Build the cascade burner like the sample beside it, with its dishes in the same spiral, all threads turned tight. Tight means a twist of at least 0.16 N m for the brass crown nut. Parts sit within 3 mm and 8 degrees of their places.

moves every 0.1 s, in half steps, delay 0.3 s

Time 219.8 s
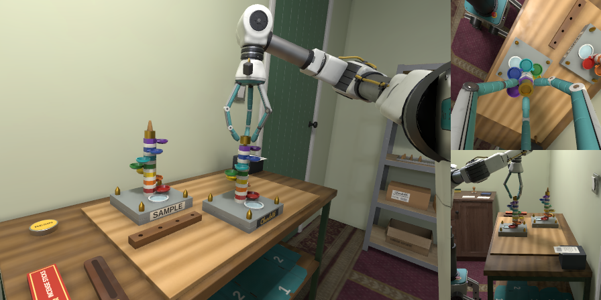C510 R516517411501600500413501549037t500475699i521512699m479513699e597469433

hold
R500498496
hold
hold
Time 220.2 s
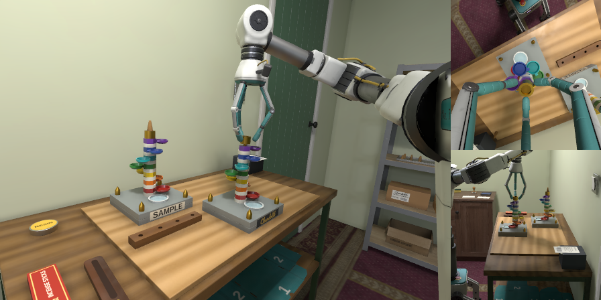C510 R516517411501600500401501512037t500475699i521512699m479513699e597471434

R500498496502504500500t500504500i496498500m504497500
R500498498502512500500t500510500i491495500m509494500
R500498498500530500500t500500501i499500500m501499500
R500498496500554500500t500503499i494497498m506497498e506496498
R500498496500584500500t500508497i488493495m512493495
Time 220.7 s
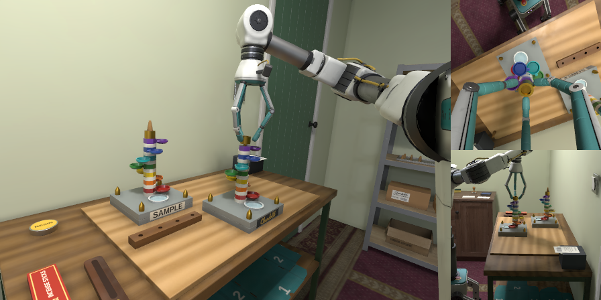C510 R516517411501600500401500514029t500480699i518510699m482510699e597470434

R502498496500610500500t500513496i483490494m517490494
R502498496500626500500i484492494e510492496
R502498496500632500500m515489494
R500498496500632500500i483493494
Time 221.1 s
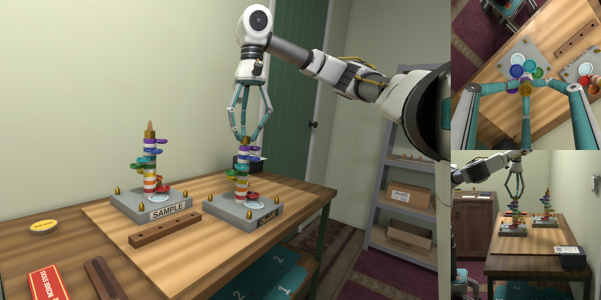C510 R516517411501600500417501556025t500481699i517508699m484511699e597469433

R500498496500632500500i483494494e510496498
R500498496500634500500t500510497m514488494
R500498494502634500500e510490496
R500498496500634500500
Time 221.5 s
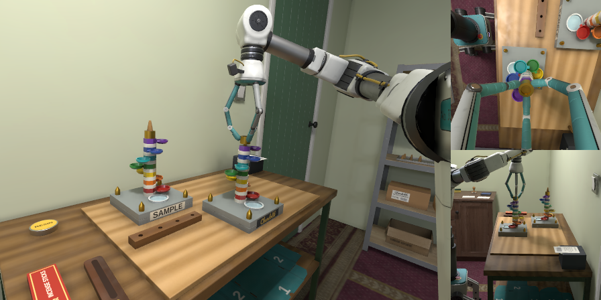C510 R516517411500600499483501599025t500482698i517508698m484510699e598468433

R500496496500632500500
R500498496500632500500e510492496
R500498496500632500500
R500498496502634500500
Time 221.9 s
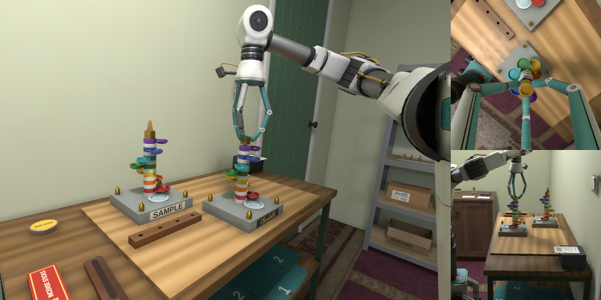C510 R516517411500600499560501580025t500482698i517509698m484510699e599466432

R500498496500634500500e508492496
R498498496500634500500i483494495
R498498496500634500500
R498498496500632500500e506492496
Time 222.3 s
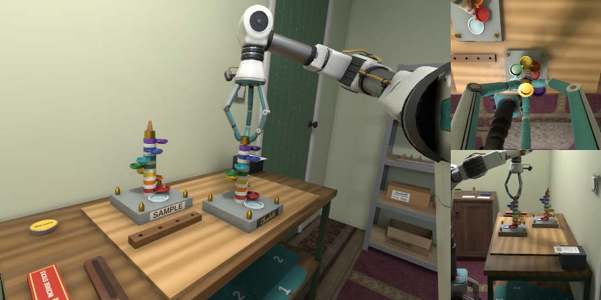C510 R516517411500600500599500511025t500481698i517509698m484510699e600464432

R500498496500632500500
R500498496500632500500e508488494
R500498498500634500500
R500498498500634500500
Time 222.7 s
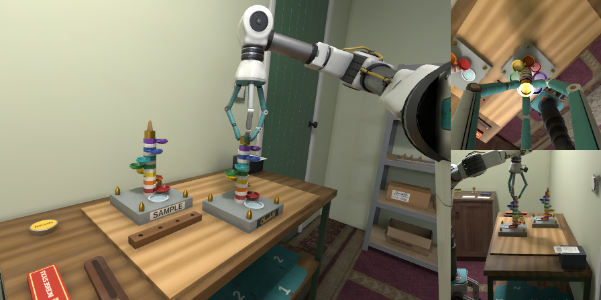C510 R515517411499600500576500435025t500482698i517510699m484509699e601462431

R500498498500634500500e506488494
R500498498500634500500
R500498496500634500500i483493494m515491494
R500498496500632500500e506490494
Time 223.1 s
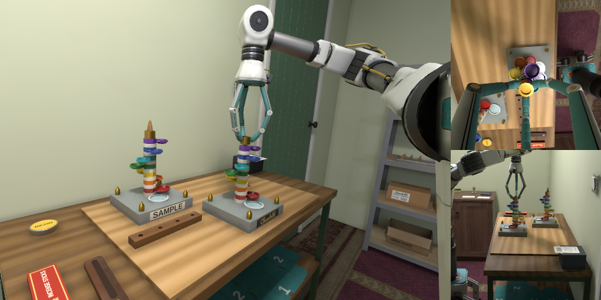C510 R516517411500600500505500400025t500482698i516510699m484509699e601459430

R500498498500628500500
R500498496500610500500
R500498496500586500500
R500498496500552500500
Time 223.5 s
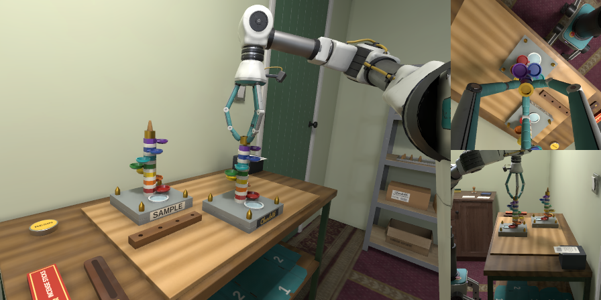C510 R516517411500600500431500428025t500481698i516510699m484509699e602456428

hold
hold
hold
Rt500510497m516492494
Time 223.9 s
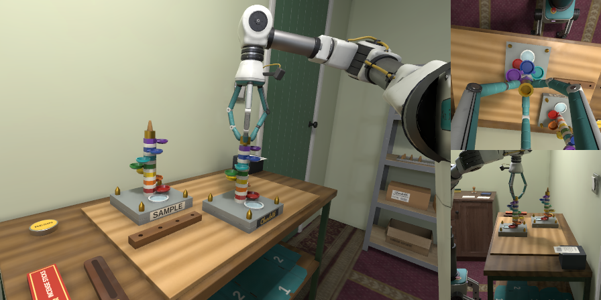C510 R516517411500600500408500460025t500481698i516510699m484509699e602456428

Rt500507498i488494496m512494496
R500498498500496500500t500502499i496498499m504498499
R500500498500492500500t500499500i501500500m499500500
R500500498500488500500t500499500i501501500
R500500498500484500500t500498500i501501500m498501500e504500500
R500500496500468500500t500498500i502501500m498501500
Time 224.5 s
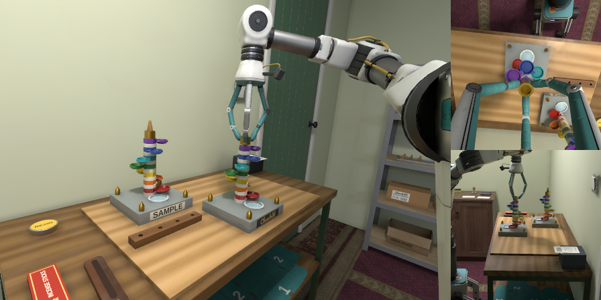C510 R516517411500600500409500458027t500480698i517510699m483510699e602456428

R500498496500448500500t500498500i502501500m498502500
R502498496500416500500m498501500
R500498498500392500500t500498500i502501500m498501500
R500498498500376500500m498501500e502516506
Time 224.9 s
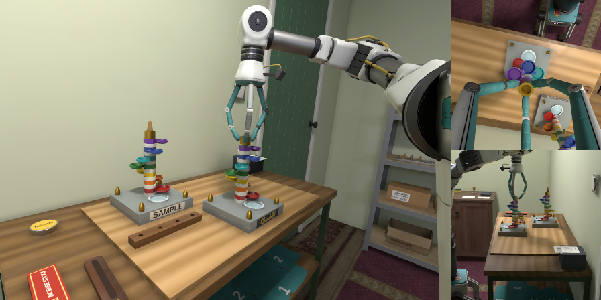C510 R516517411500600500418500443032t500478699i519512699m481511699e602456428

R500498496502370500500t500498501
R500498496502368500500
R500498496500368500500e502520508
R502498498500368500500i501500500
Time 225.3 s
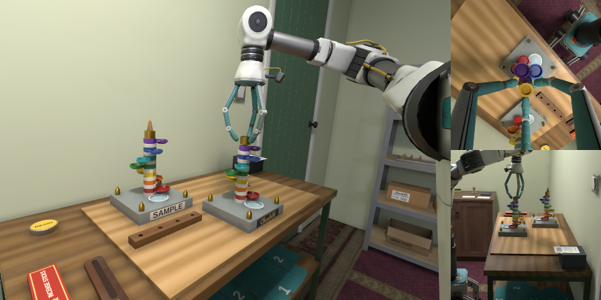C510 R515517411500600500475500403036t500476699i521513699m478512699e601458429

R502498498500368500500e502512504
R500498496500368500500
R500498496500368500500
R500498496500368500500
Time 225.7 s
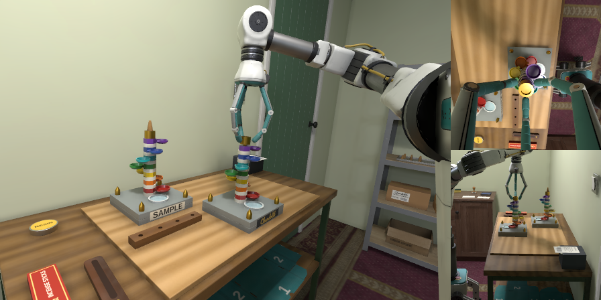C510 R516517411500600500553500415037t500475700i522513699m478512699e601461430

R500498498500368500500e502518506
R500498496500368500500
R500498496500368502500e504510502
R500498496500366502500
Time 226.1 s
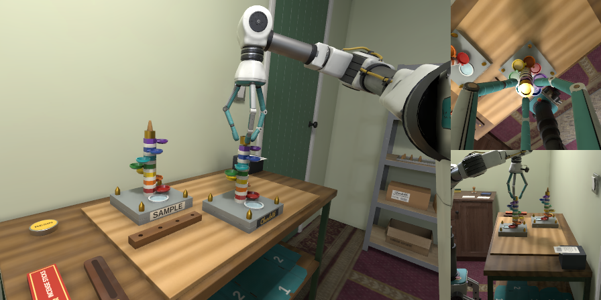C510 R516517411500600500598500480037t500475700i522513699m478512699e600463431

R500498498500366502500
R500498498500368500500
R500500498502368500500e500514504
R502498496502368500500
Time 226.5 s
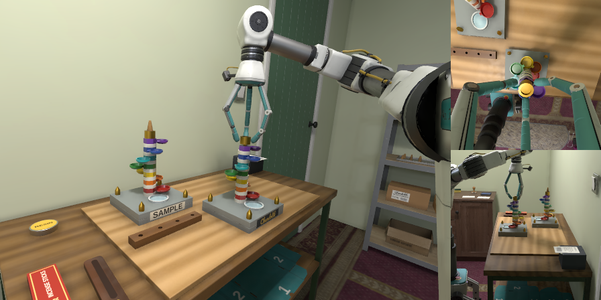C510 R516517411500600500582501558037t500475700i522513699m478512699e599465432

R502498496500368500500
R500498496500368500500e498514504
R500500498500368500500
R500498496500368500500e500508502
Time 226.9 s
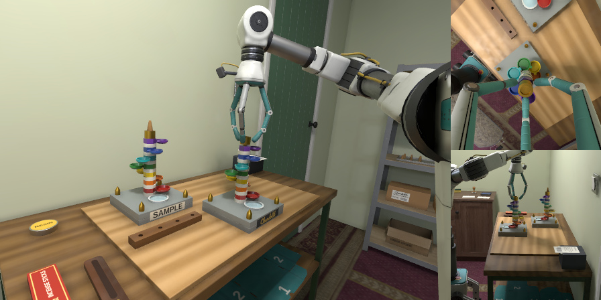C510 R516517411500600500515500599037t500475700i522513699m478512699e599467433

R502498496500368500500
R500498498500368500500
R500498498500372500500e502514504
R500498498500390500500
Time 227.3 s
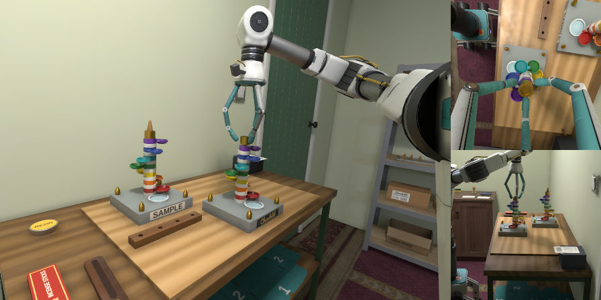C510 R516517411500600500438500579037t500475700i522513699m478512699e598469433

R500498496502416500500
R500498496502450500500
hold
R500498496500494500500
